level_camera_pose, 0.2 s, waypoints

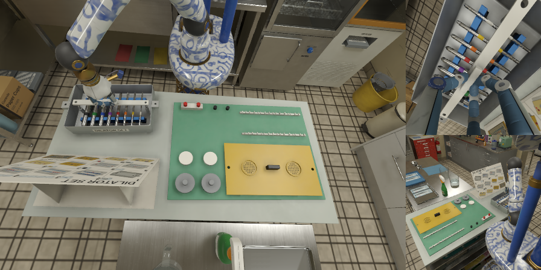R -325 639 427, 0 99 10, 9 10 -99, 8, tips 0 -18 147, 6 6 145, -7 6 144. Base. Camera 732, 7 91 42, 100 -8 0
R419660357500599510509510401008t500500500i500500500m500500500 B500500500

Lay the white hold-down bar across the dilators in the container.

R418662357500600510509510401000t500516492i496489495m505487494
